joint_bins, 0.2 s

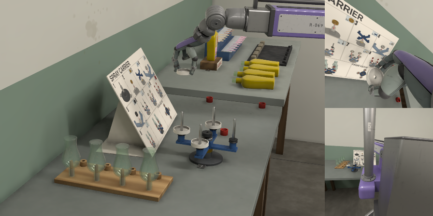R joints -18 92 54 -24 -63 43, 671 140 220, 1 0 -100, 94 -34 1, 46, tips 15 14 122, 24 75 123, 6 75 123, -8 29 64, -17 31 56. Torso joints 701. Base. Camera 207 1932 720, 27 -90 -33, -96 -30 2

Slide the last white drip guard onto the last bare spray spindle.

110 129 116 117 117 152 86 128 128 128 128 128 128 128 128 128 128 128 128 128 128 128 128 128 128 128
